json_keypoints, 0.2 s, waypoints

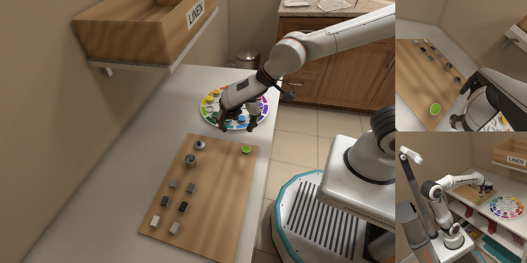R 498 173 883, 1 0 -100, 90 44 1, 42, tips 21 23 176, 22 109 178, 9 62 105, -14 57 94, -30 56 84. Camera 282 663 1438, 43 -54 -72, -85 -52 -11
{"arm": {"points": [497.3, 173.0, 1003.2, 470.7, 159.8, 882.9, 525.9, 187.1, 883.5], "thumb": [21.1, 22.7, 176.2], "index": [21.8, 109.3, 177.9], "middle": [9.2, 61.9, 105.1], "ring": [-14.1, 56.9, 93.8], "little": [-30.4, 55.6, 84.2]}}

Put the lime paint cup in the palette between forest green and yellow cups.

{"arm": {"points": [467.7, 191.6, 999.8, 439.7, 180.0, 879.7, 495.5, 205.8, 879.9], "thumb": [21.9, 22.7, 176.2], "index": [21.9, 109.3, 177.8], "middle": [9.2, 62.4, 104.6], "ring": [-14.1, 57.0, 93.8], "little": [-29.9, 55.4, 84.2]}}
